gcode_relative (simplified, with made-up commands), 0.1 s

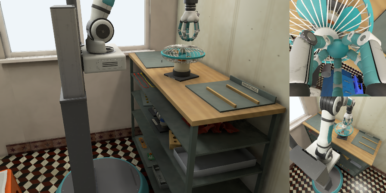R 567 60 1138, 0 -1 -100, -29 -96 1, 38, tips 0 -27 146, 25 -8 146, 16 22 146, -16 22 146, -25 -9 146. Base. Camera -49 -1188 1359, 25 88 -40, 96 -27 0

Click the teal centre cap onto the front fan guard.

G91 G1 X-5.7 Y7.8 Z-6.3 A0.3 B-0.1 C0.0 S23.1
